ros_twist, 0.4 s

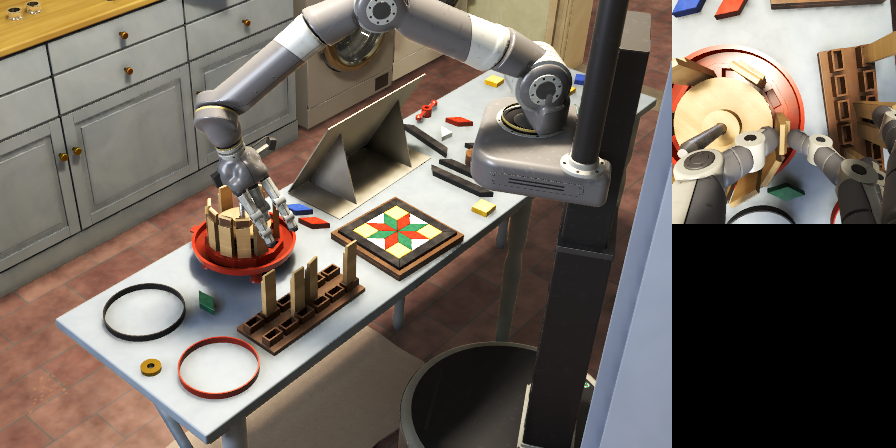R 615 223 952, -22 -15 -96, -77 63 8, 7, tips 0 -17 175, 30 95 176, 0 13 178, -30 95 176. Base. Camera -11 1821 2147, 22 -78 -58, -96 -27 1

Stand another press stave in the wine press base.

twist: {linear: {x: -0.110, y: 0.065, z: 0.084}, angular: {x: 0.01, y: 0.00, z: 0.29}}
gripper: {position: 0.013}
thumb: {thumb_x: 0.000, thumb_y: 0.000, thumb_z: 0.000}
index: {index_x: 0.000, index_y: 0.048, index_z: -0.027}
middle: {middle_x: 0.000, middle_y: 0.008, middle_z: 0.000}
ring: {ring_x: 0.000, ring_y: 0.050, ring_z: -0.030}
cmd_vel: {linear: {x: 0.000, y: 0.000}, angular: {z: 0.000}}
